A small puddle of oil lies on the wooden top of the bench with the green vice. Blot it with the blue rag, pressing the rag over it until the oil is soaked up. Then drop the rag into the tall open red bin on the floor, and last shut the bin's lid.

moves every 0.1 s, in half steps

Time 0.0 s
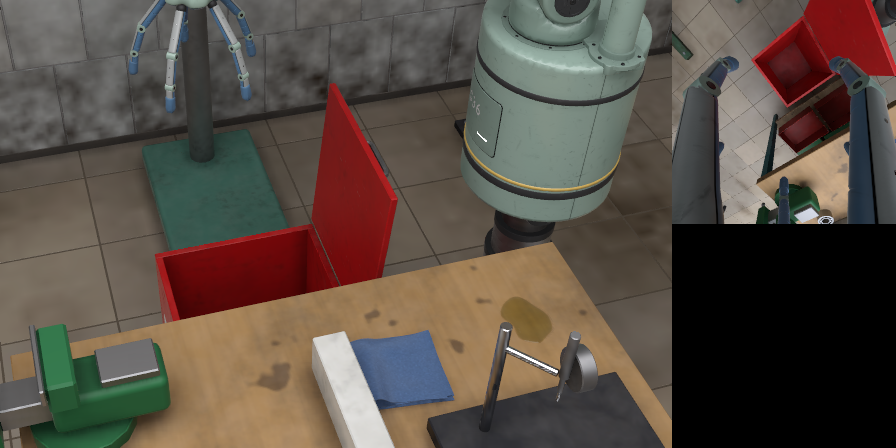C543 R454741597500600500531500405182t500400692i595469692m559581692r441581692l405469692e502663614

hold
R510502486500502500500t500506500i494502500m497495500r503495500l506502500
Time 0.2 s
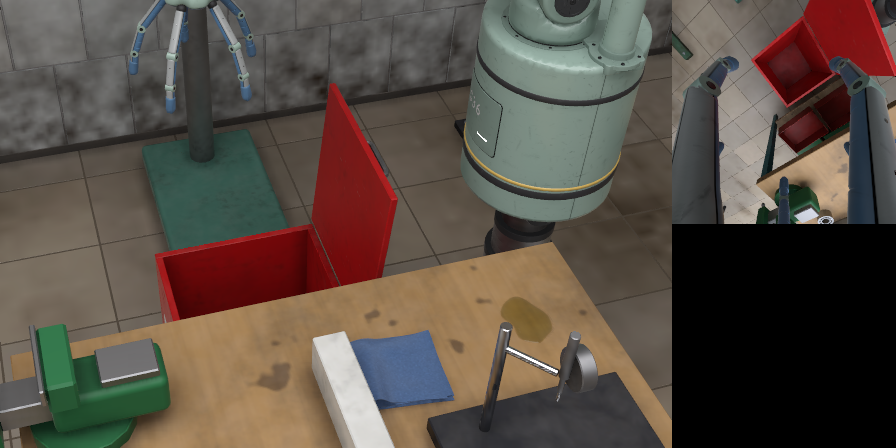C543 R454741597500600500531500405182t500400692i595469692m559581692r441581692l405469692e502663614

R529508465500504500500t500512500i489504500m493491500r507491500l511504500
R549514441500506500500t500511500i489504500m493491500r507491500l511504500
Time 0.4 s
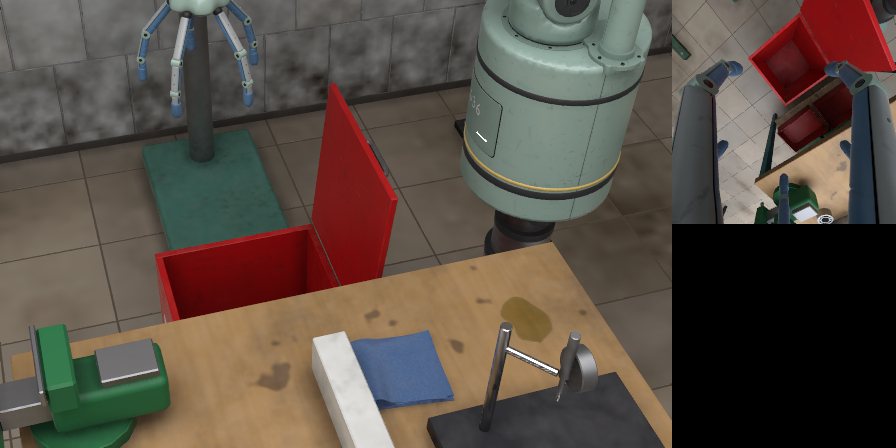C543 R458742593500600500529500404169t500409692i586472692m553573692r447573692l414472692e504660612

R565518425500508500500t500508500i490503500m494491500r506491500l510503500
R572520415500510500500t500506500i490503500m494491500r506491500l510503500
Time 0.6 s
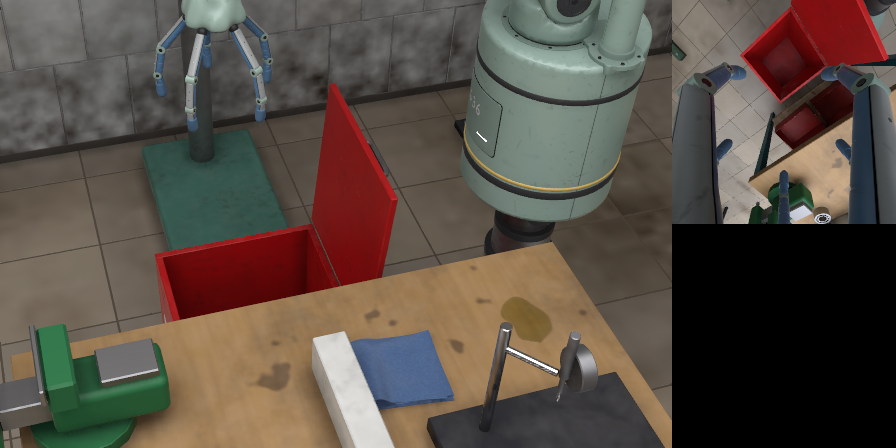C543 R465744585500600500526500403158t500414692i580474692m550568692r450568692l420474692e509656607

R576522411500512500500t500505500i490503500m494491500r506491500l510503500
R574520409500510500500t500506500i490503500m494491500r506491500l510503500
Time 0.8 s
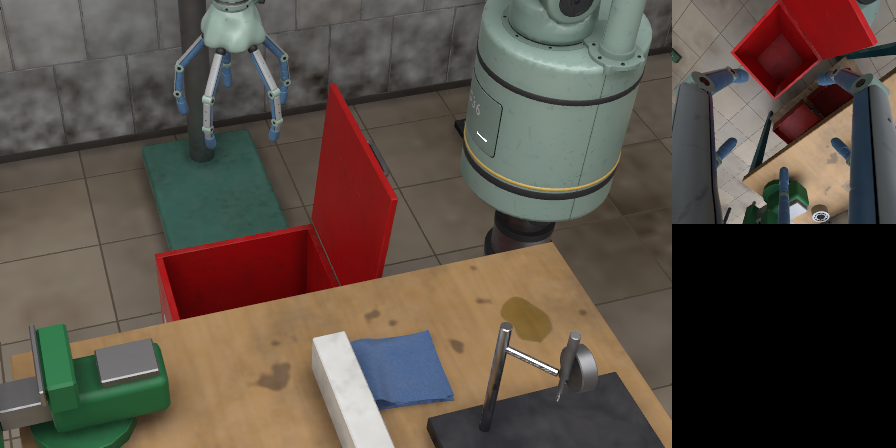C543 R473746575500600500522500402145t500418692i573476692m545562692r455562692l426476692e515654600

R576522411500510500500t500507500i490503500m494491500r506491500l510503500
R572520411500510500500t500508500i490503500m494491500r506491500l511503500
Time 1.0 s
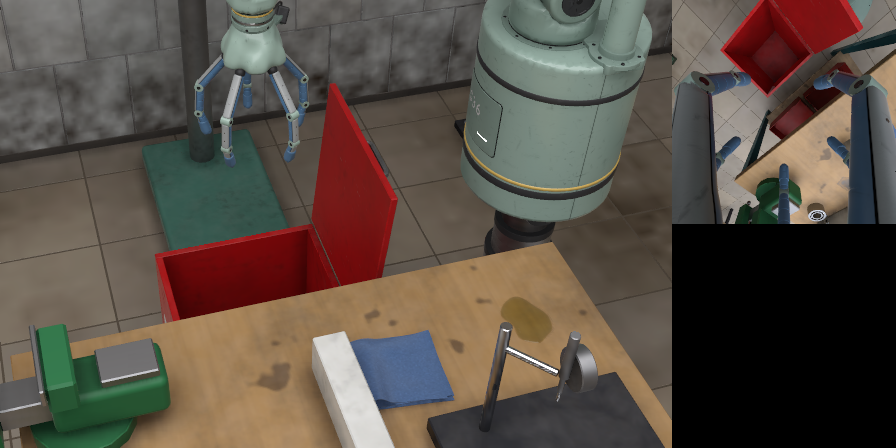C543 R480749566499600500518500402133t500423692i567478692m541557692r459557692l433478692e521653594

R576522411500510498500t500508500i489503500m493491500r507491500l511503500
R574522411498510498500t500509500i489503500m493491500r507491500l511503500
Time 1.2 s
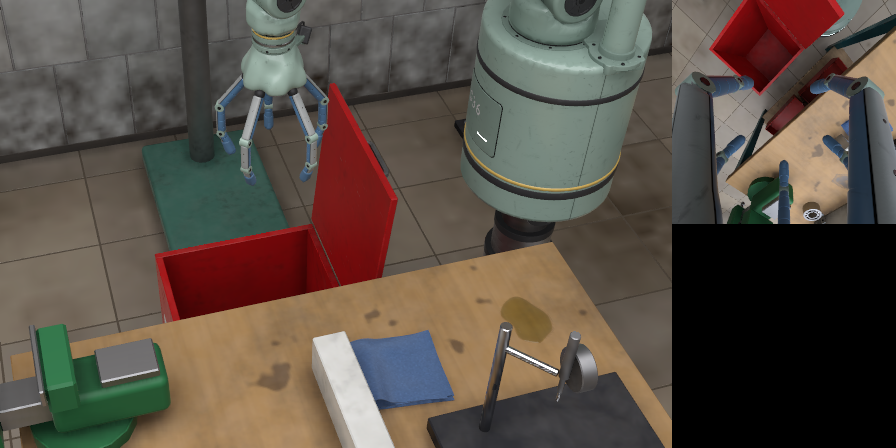C543 R488751557500600500515500401120t500428692i560480692m537551692r463551692l440480692e526653587

R574524413498510500500t500509500i489504500m493491500r507491500l511504500
R574524413500510500500t500509500i496501500m497496500r503496500l504501500
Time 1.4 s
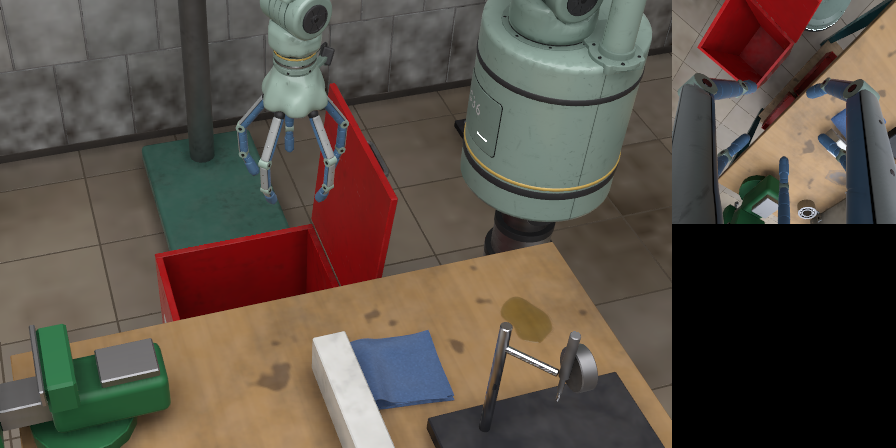C543 R495753548499600500511500401106t500434692i554483692m533545692r467546692l447483692e531654581

R576524413500510498500t500509500i496501500m497496500r503496500l504501500
R576526411500510498500t500510500i497501500l502501500
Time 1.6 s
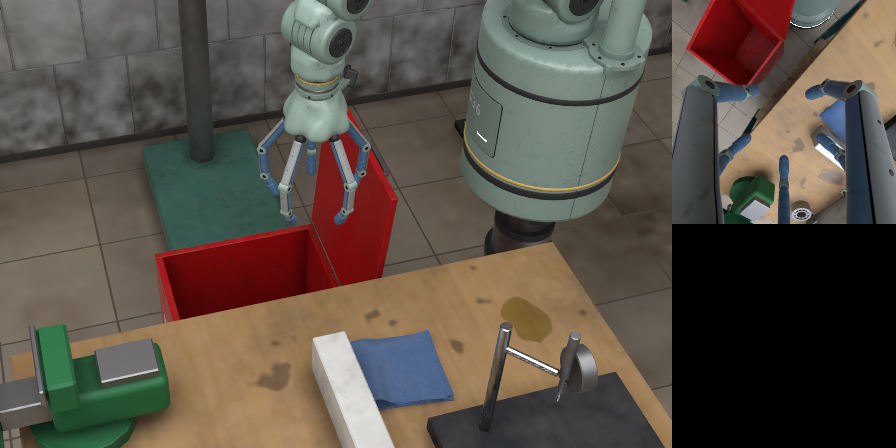C543 R504756539500600501507501400100t500440692i553483692m532544692r468544692l447483692e535656575

R572528413498510500500t500502499i494502499m496495499r504495499l507502499
R570534413498508500500t500515498i475508496m485480496r515480496l525508496
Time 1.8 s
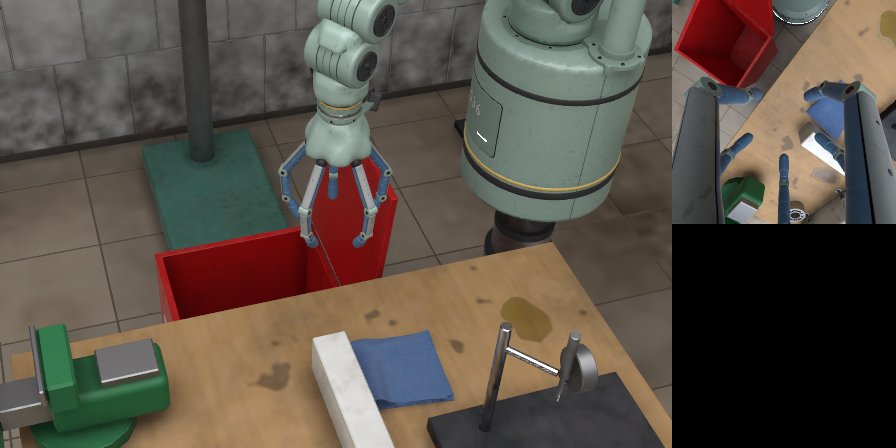C543 R511759530500600501504501400093t500443691i549484691m530541691r470541691l452484691e539660569

R570542417498506500500t500503500i501500500m500501500r500501500l499500500
R568552419498504500500i507498501l493498501
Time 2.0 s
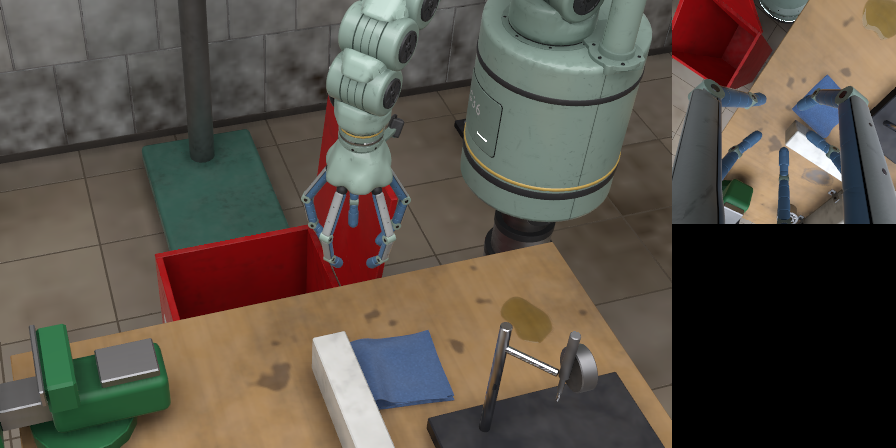C543 R518764521500600501502501400079t500450691i542486691m526535691r474535691l458486691e542664563

R566556421496504500500
R561566425
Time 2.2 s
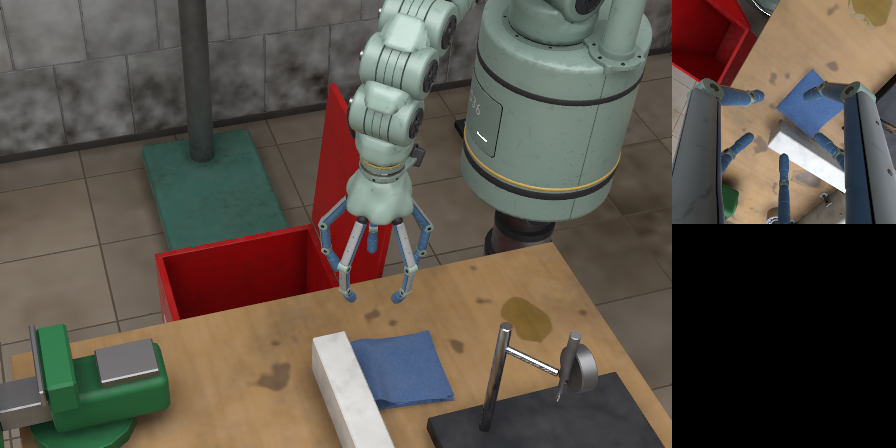C543 R525770513500600501500501400093t500447692i550484692m531542692r469542692l450484691e545671558

R557568429
R551562441498500500500
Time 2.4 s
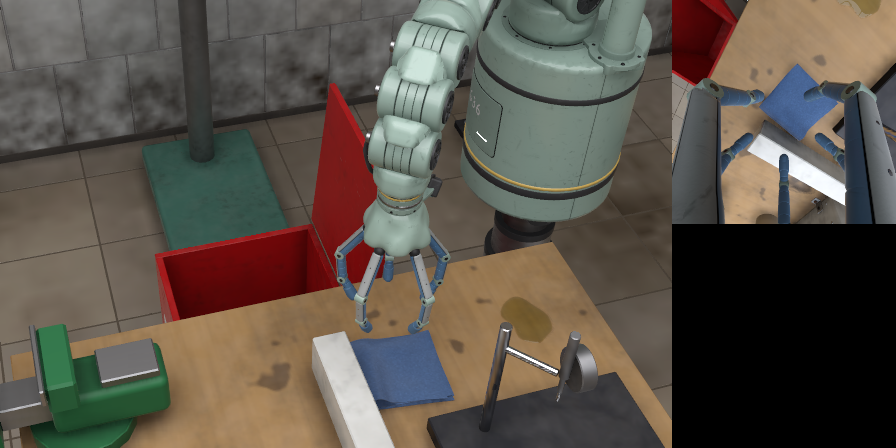C543 R531777506500600501500501400094t500447692i551484692m531543692r469543691l450484691e547679552

R539548455
R521530474
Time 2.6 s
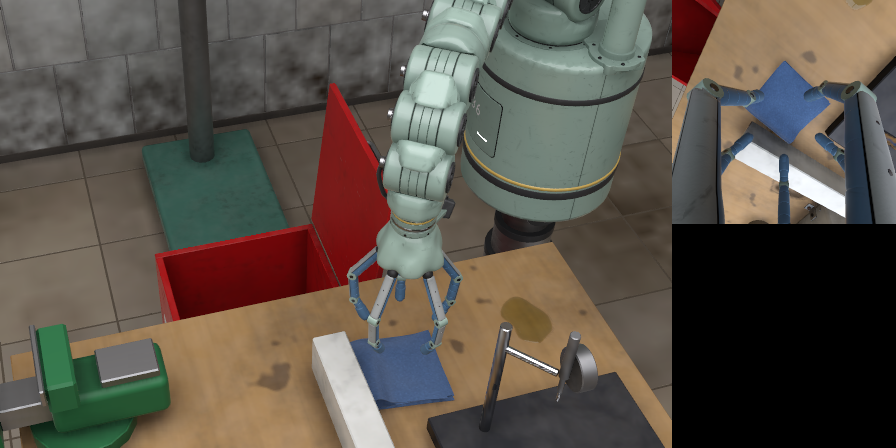C543 R535781502500600501500501400094t500447692i551484692m531543692r469543691l450484691e549685549

R508514488
hold
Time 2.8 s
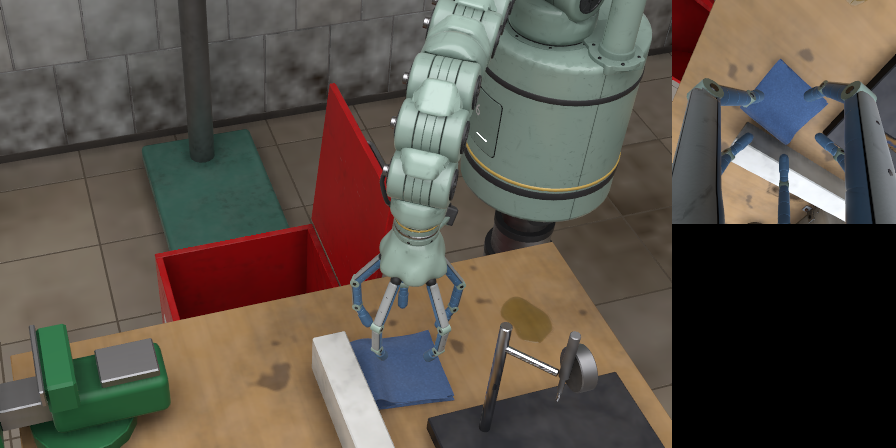C543 R535782501500600500500500400094t500447692i551484692m531543692r469543691l450484691e549687548

hold
hold
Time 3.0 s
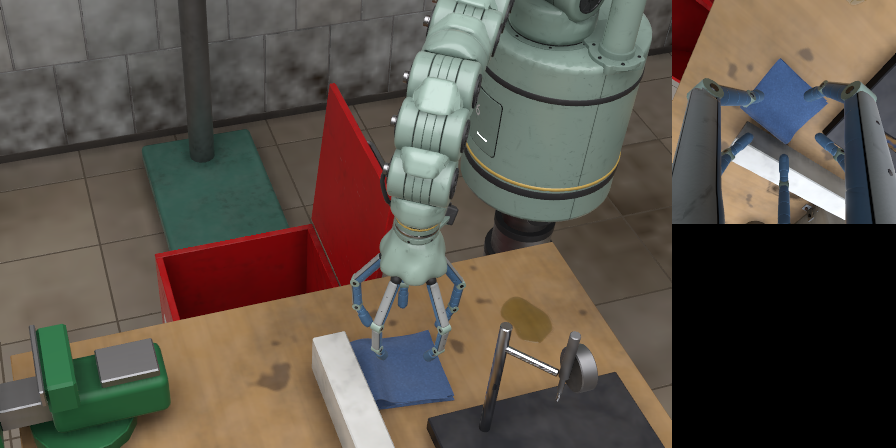C543 R535782501500600500500500400094t500447692i551484692m531543692r469543691l450484691e549687548

R498506500
R500530502
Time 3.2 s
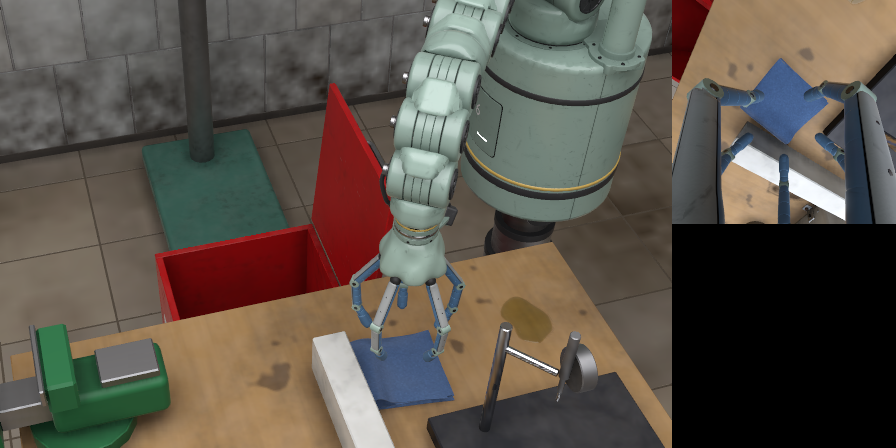C543 R535783501500600500500500400094t500447692i551484692m531543692r469543691l450484691e549687548

R500556502
R502572504
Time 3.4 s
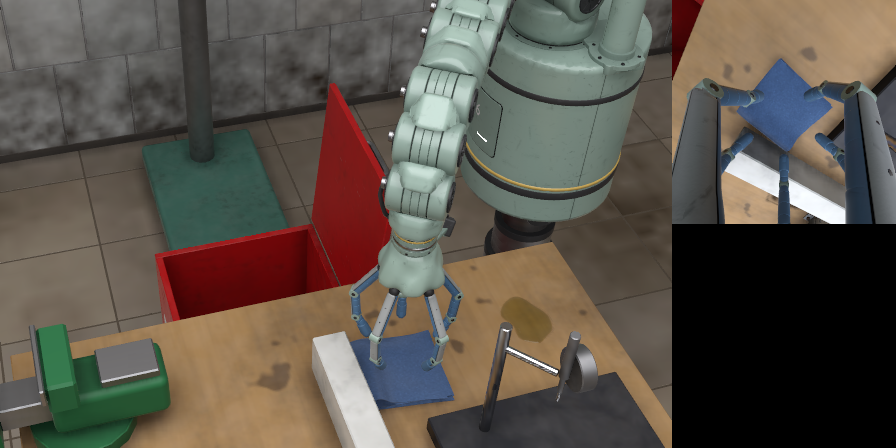C543 R535790501500600500500500400094t500447692i551484692m531543692r469543691l450484691e549691548

R502574502
R502568502
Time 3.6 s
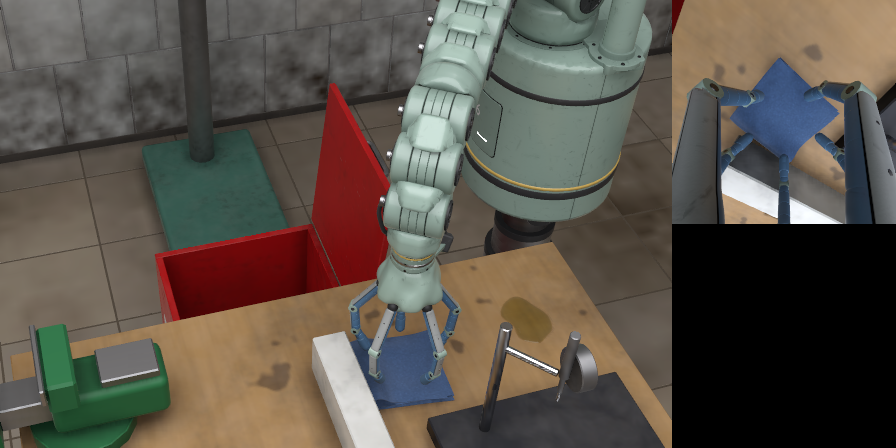C543 R535798501500600500500500400094t500447692i551484692m531543692r469543691l450484691e548696547

R500552502
R500530502
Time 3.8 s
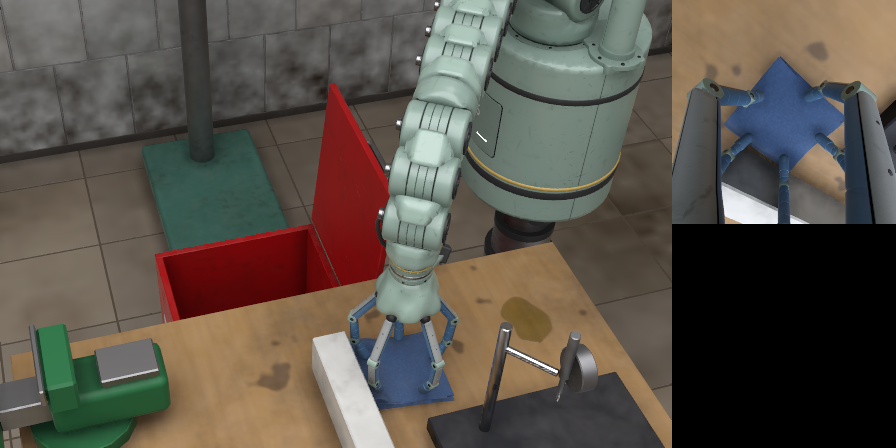C543 R535802502500600500500500400094t500447692i551484692m531543692r469543691l450484691e548700546

R502516502
R502512502
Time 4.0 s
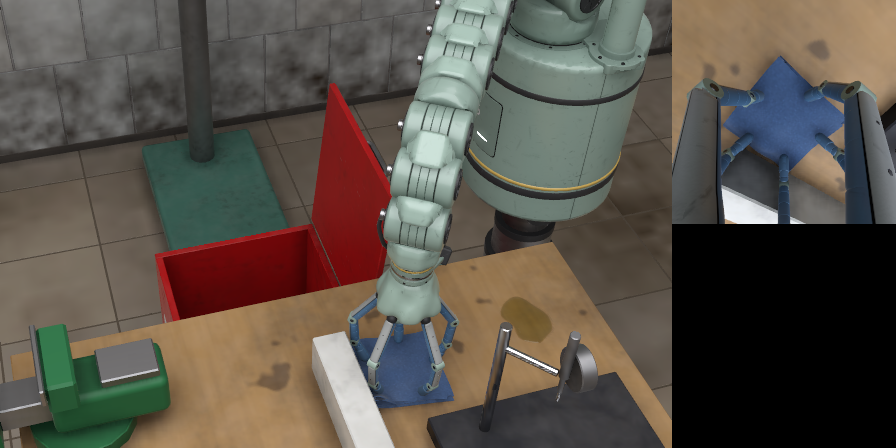C543 R535802501499600499500499400093t500447692i551484691m531543691r469542691l450484691e548700547

R502508502
R502508502r499501501l498499501
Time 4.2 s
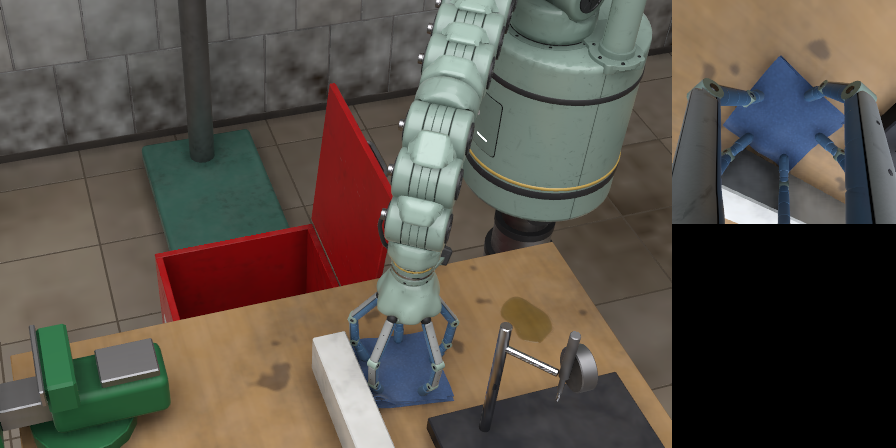C543 R535802501499600499500499400093t500447692i551483691m531543691r469542691l450484691e549700547

hold
hold
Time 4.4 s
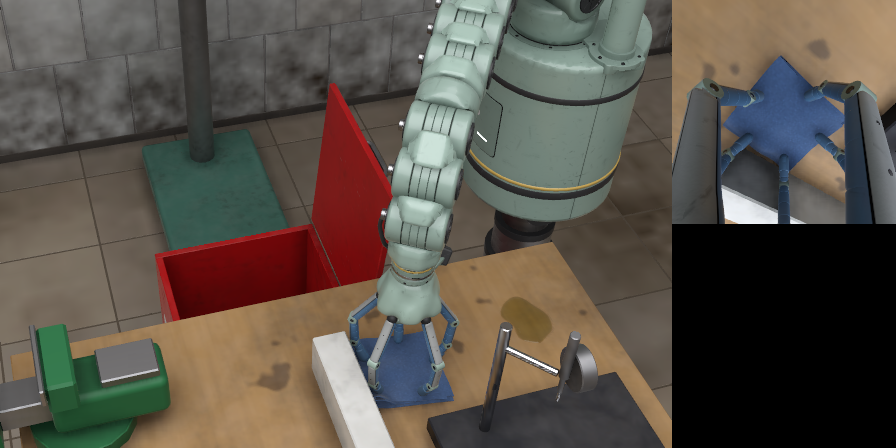C543 R535802501499600499500499400093t500447692i551483691m531543691r469542691l450484691e549700547

R506508502r499502501
R520508506502498496500
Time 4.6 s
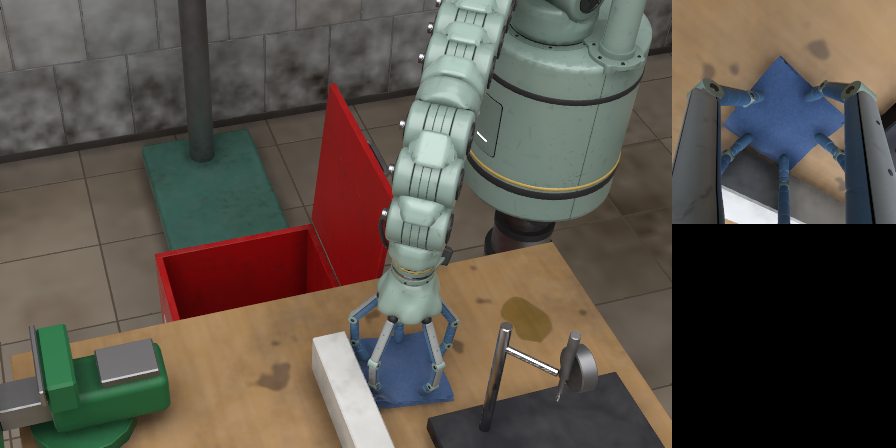C543 R535802502499600499500499400094t500447692i550484691m531543691r469543691l449484691e549700547

R538508513504498494500
R560506517
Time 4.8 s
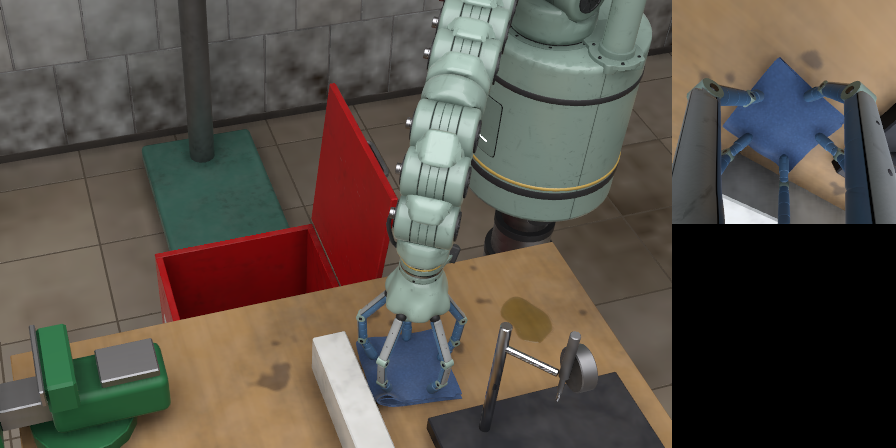C543 R540802503500600500501500400094t500447692i550484691m531543691r469543691l449483691e551698547

R574508521
R583508528
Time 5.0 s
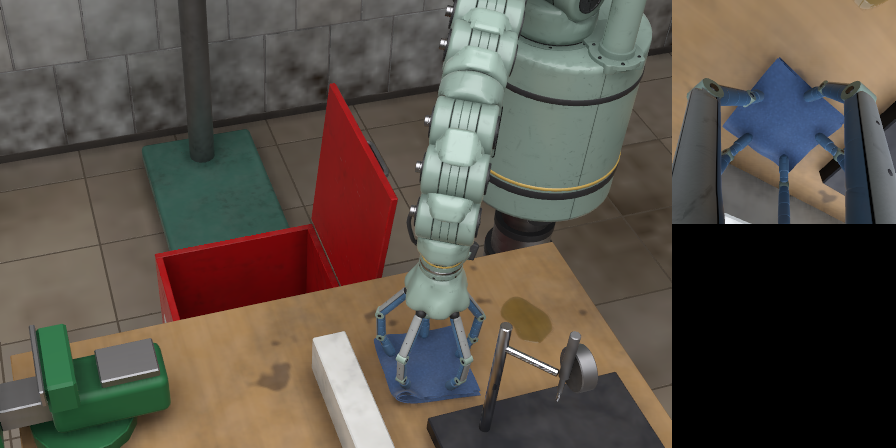C543 R547802505500600499501499400094t500447692i550484691m531543691r468543691l449483691e555695547

R587506530
R591506532
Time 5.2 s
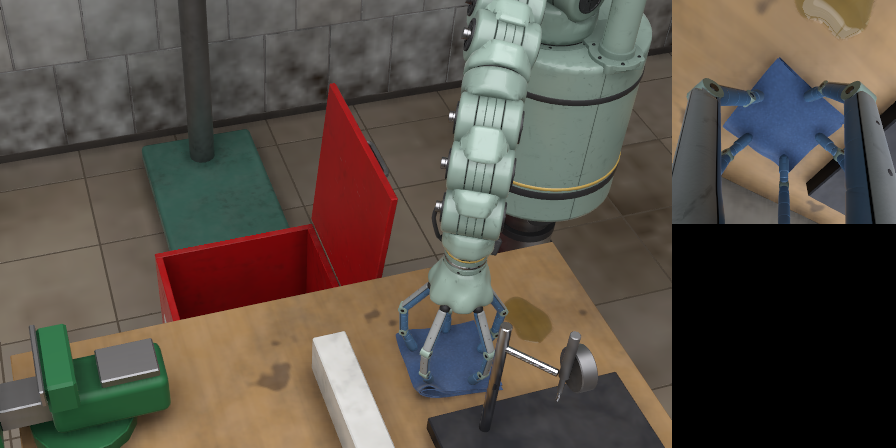C543 R556802508499600499501499400094t500447692i550484691m531543691r468543691l449483691e562691548

R589506532
R585506532
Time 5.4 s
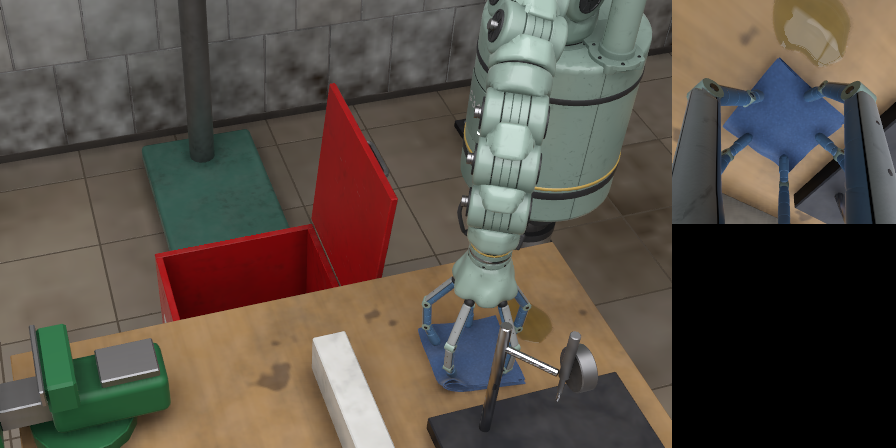C543 R564802511500600499501499400094t500447692i550484691m531543691r468543691l449483691e570688549

R579506530r500501501
R571506527
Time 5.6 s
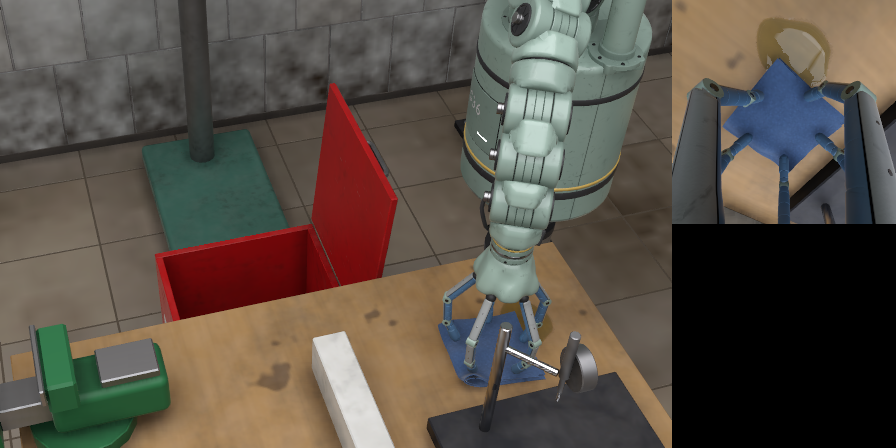C543 R572802513500600499501499400094t500447692i550484691m531543692r468543691l449483691e578687550

R562506525
R552508521
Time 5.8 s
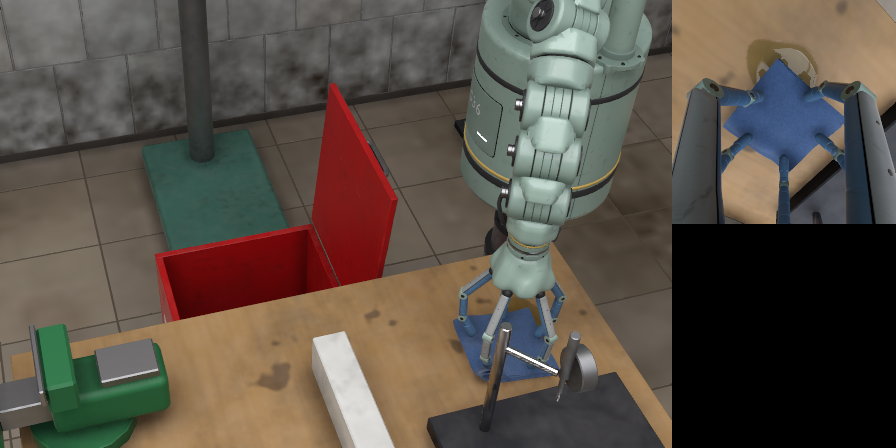C543 R578802515500600499500499400094t500447692i550484691m531543691r468544691l449483691e584686551

R544506519r500500501l500500501
R538506519
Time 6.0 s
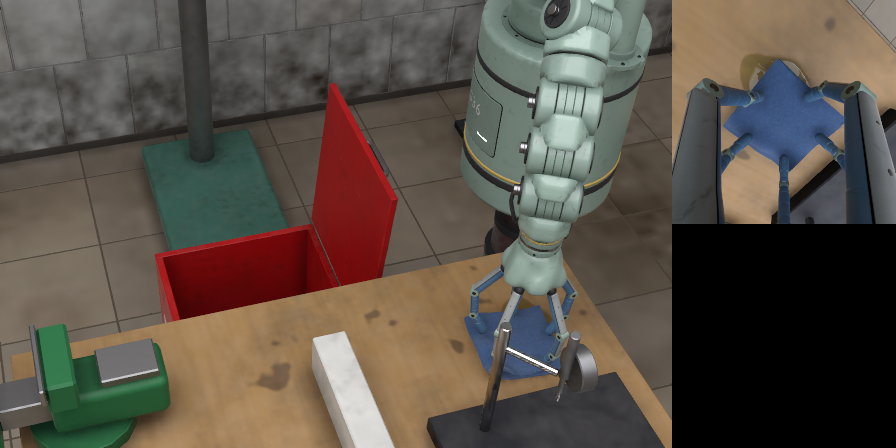C543 R582802517500600499501499400094t500447692i550484692m531543691r468543692l449483692e588685552

R538508519
R538508521l500500499
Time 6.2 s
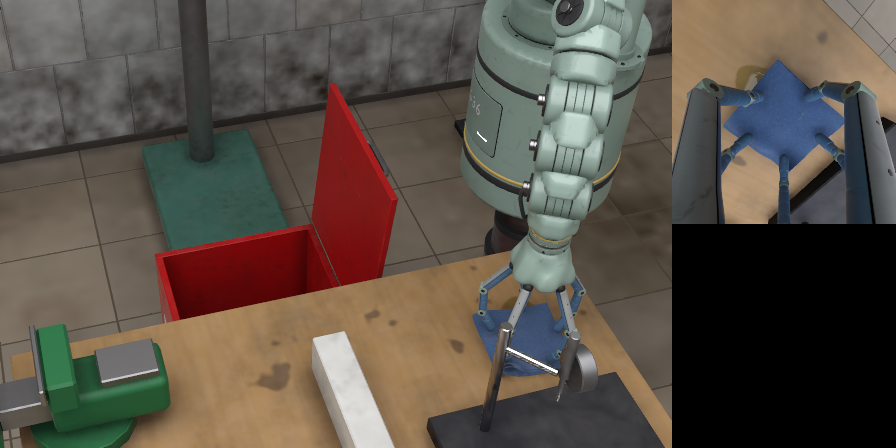C543 R585802519500600500501500400094t500447692i551484692m531543692r468544692l449484692e592685553

R538506521l500500499
R536506519
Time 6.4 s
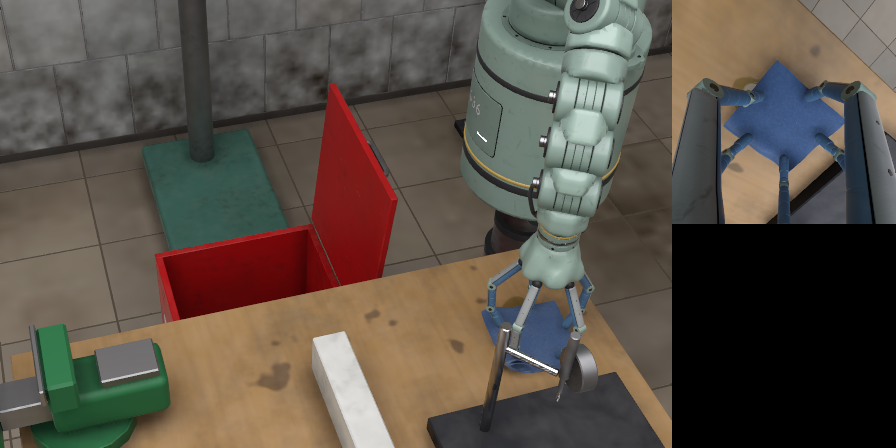C543 R589802520500600500501500400095t500447692i551484692m531543691r468544692l450484691e596685555

R536506521l499500501
R531506527r501499500
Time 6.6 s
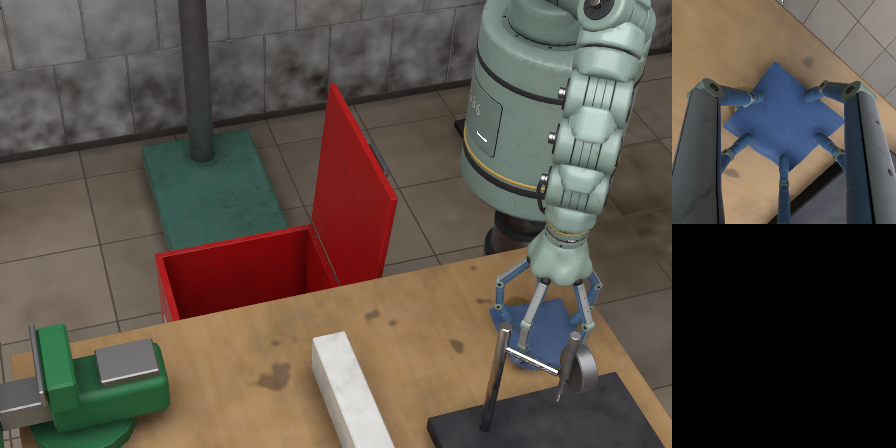C543 R592802522500600499500499400095t500447692i551484692m531543691r468544692l450484691e601684555

R527506531
R521506534
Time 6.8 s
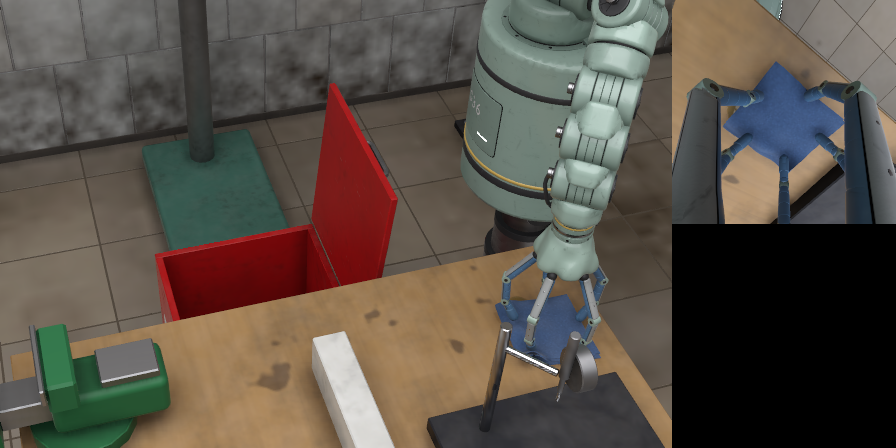C543 R594802525501600499501499400094t500447692i551484692m531543692r468544691l449484691e605683557

R513506540
R505506542
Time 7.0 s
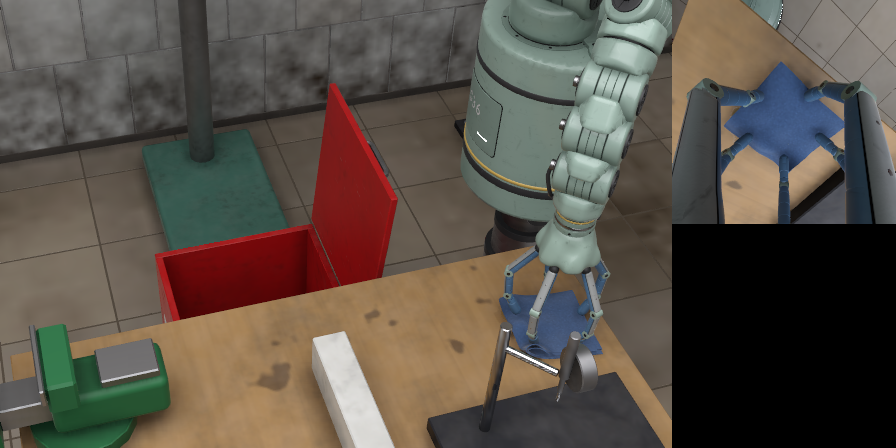C543 R595802529501600499501499400094t500447692i551484692m531543692r468544691l450484691e609683558

R497506542
R489506538
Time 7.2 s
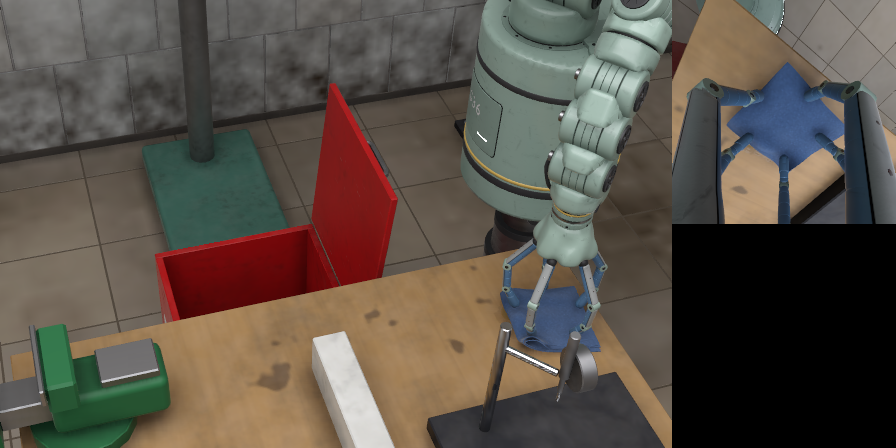C543 R594802532501600499501499400094t500447692i551484692m531543692r468544691l450484691e612682560

R481506534r501498501
R473506527l498499501
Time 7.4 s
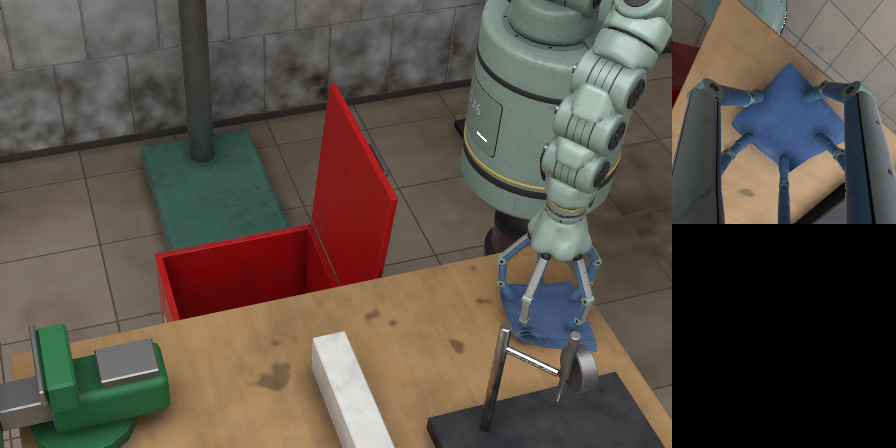C543 R593802535501600499501499400094t500447692i551484692m531543692r469543691l451484691e612682560

R468506523
R466504513l497499501
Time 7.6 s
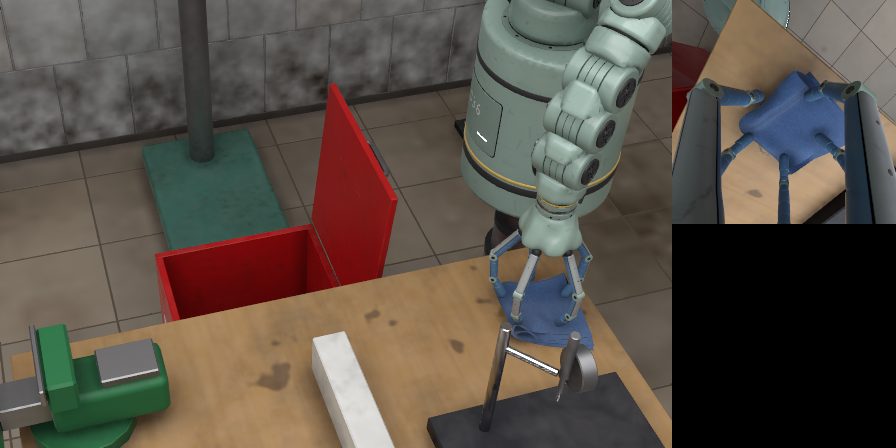C543 R589803537501600500501500400093t500447692i551483691m531543691r470542692l450484692e611682560

R464504505l497499500
R462502495
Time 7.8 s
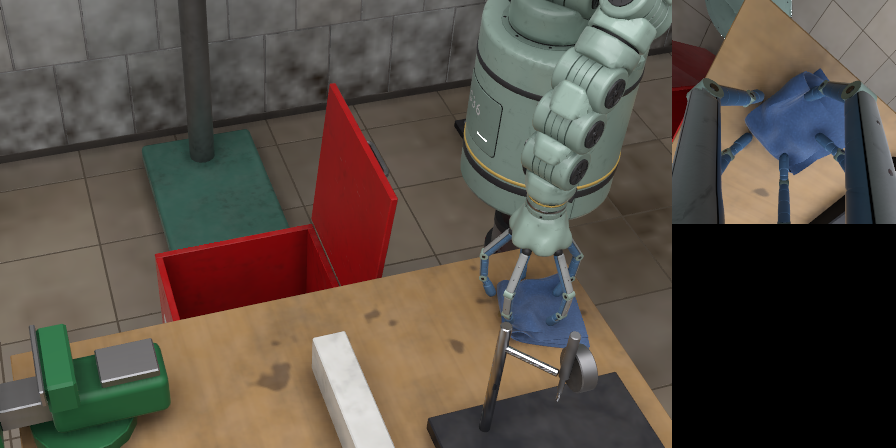C543 R586803537501600500501500400092t500447692i551483691m531543691r470541692l448483692e608682560

R464504487r499501500l500500499
R468504479r498502500l501500500
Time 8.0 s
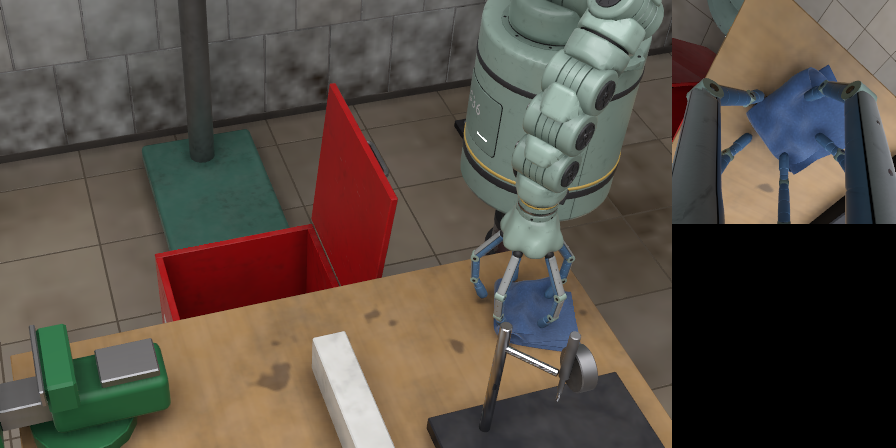C543 R583803536501600501501501400091t500447692i551483691m531543691r471540692l448483692e604682559

R472504475r497504500l501500500
R479504470500500500500
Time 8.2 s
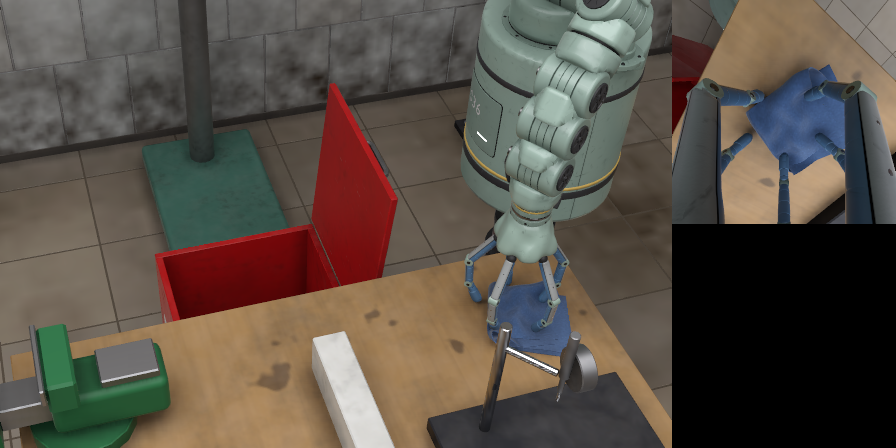C543 R580803533501600501501501400092t500447692i551483691m531543691r470541691l449483692e600682558

R487504466i499500500r497505500
R495506464r497504500
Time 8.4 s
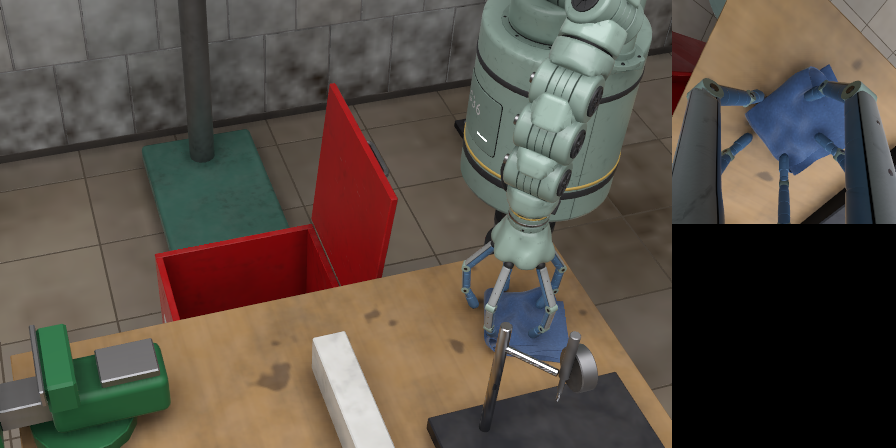C543 R579803530501600501501501400092t500447692i551483691m531542691r470542691l449483692e596683557

R503506462
R511504466r497504501
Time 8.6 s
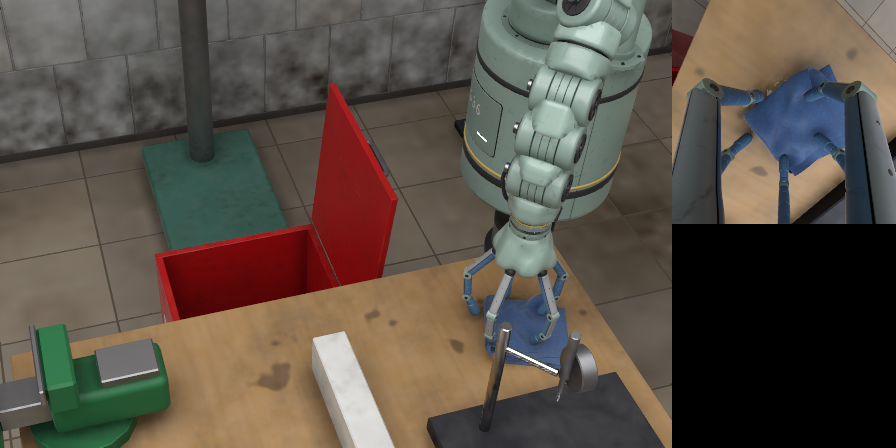C543 R580803526501600501501501400092t500447692i550484691m530541691r469543691l449483692e594683555

R519504468m502503501
R524506476
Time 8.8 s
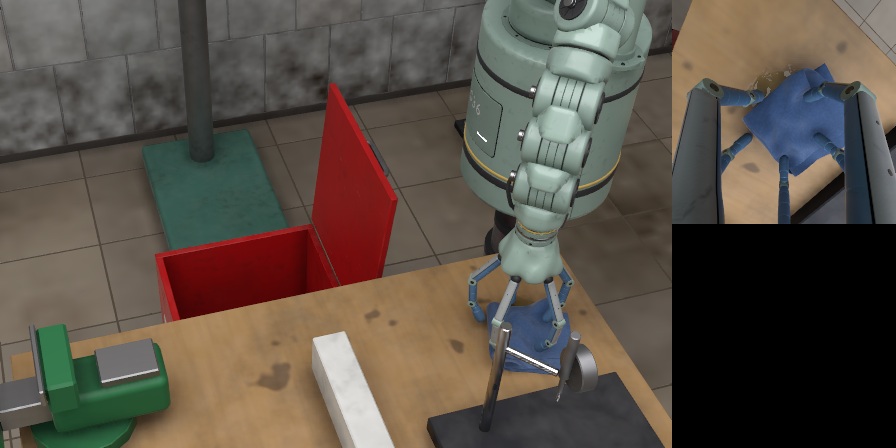C543 R581803523501600501501501400093t500447692i550484691m530541691r468544691l449483692e593684554

R532506481
R538506489m503504501
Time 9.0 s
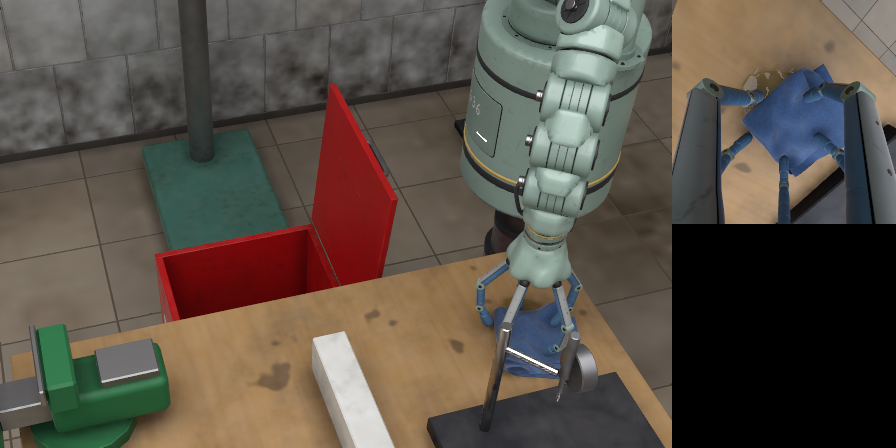C543 R585803521501600500501500400094t500447692i549484691m530541691r468545691l449483692e594684553

R538506497
R538506507i503499501m503504501
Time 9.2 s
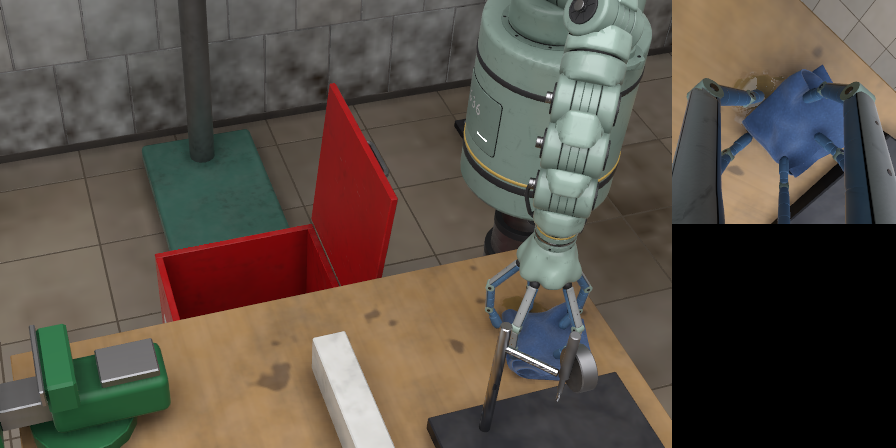C543 R588803521501600500501500400096t500447692i548484691m531542692r467546691l449483692e596684554

R536506515r500499501
R534506525
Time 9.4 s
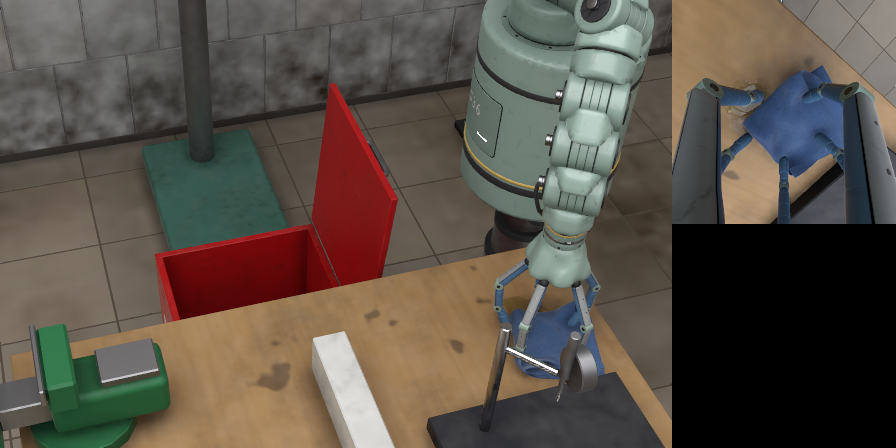C543 R591803522501600499500499400097t500447692i548484691m531543692r466546692l449483692e600684555

R529506531i505498500m502503500r502498500
R523506536m502503500r502497500
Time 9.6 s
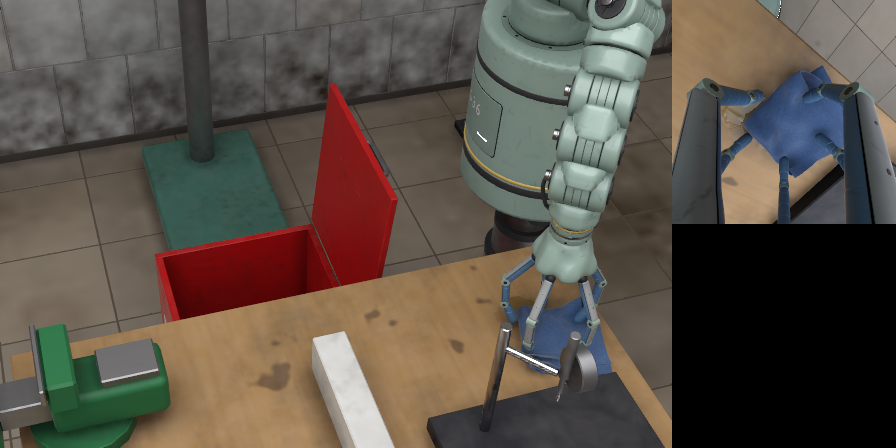C543 R594803525502600499501499400097t500447692i549484691m532544692r467546692l449483692e604684556

R513506540r503496500
R505506542i505498501
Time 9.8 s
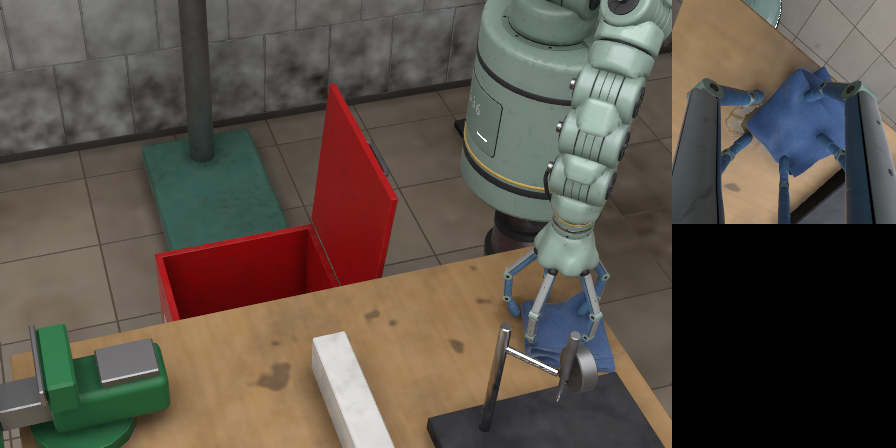C543 R595803528502600499500499400097t500447692i551483691m533545692r468545691l449483692e608683558

R497506542
R489506540r502497500
